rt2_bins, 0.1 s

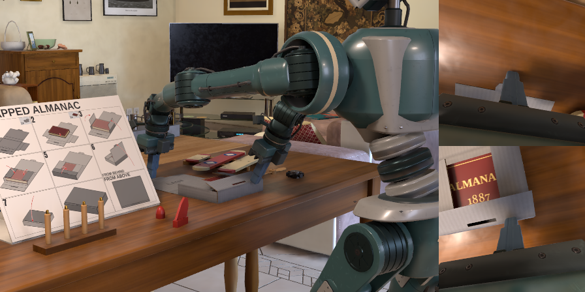R 341 162 42, 45 16 -88, 34 -94 0, 0. L 647 329 14, 16 6 -99, 34 -94 -1, 0. Base. Camera -1148 1112 445, 86 -48 -18, -49 -87 0

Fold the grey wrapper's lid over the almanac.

0 128 128 128 128 128 128 252 127 127 129 128 128 128 254 128 128 128
